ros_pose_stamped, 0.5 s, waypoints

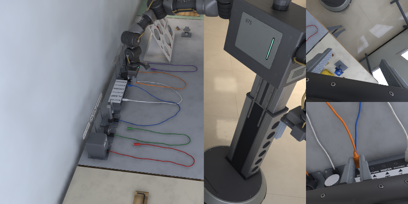R 483 -484 936, 0 0 -100, 63 78 0, 11. L 416 452 1332, 0 0 -100, 0 100 0, 110. Camera 993 658 1956, -35 -63 -69, -87 48 0
right_pose: {position: {x: 0.4828, y: -0.4837, z: 0.9364}, orientation: {x: -0.334, y: -0.943, z: -0.001, w: 0.003}}
right_gripper: {position: 0.0115}
left_pose: {position: {x: 0.4160, y: 0.4524, z: 1.3320}, orientation: {x: 0.000, y: 1.000, z: 0.000, w: 0.000}}
left_gripper: {position: 0.1100}

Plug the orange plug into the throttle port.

right_pose: {position: {x: 0.5480, y: -0.4158, z: 0.9209}, orientation: {x: -0.318, y: -0.948, z: 0.000, w: -0.001}}
right_gripper: {position: 0.0005}
left_pose: {position: {x: 0.4162, y: 0.4526, z: 1.3318}, orientation: {x: 0.000, y: 1.000, z: 0.000, w: 0.000}}
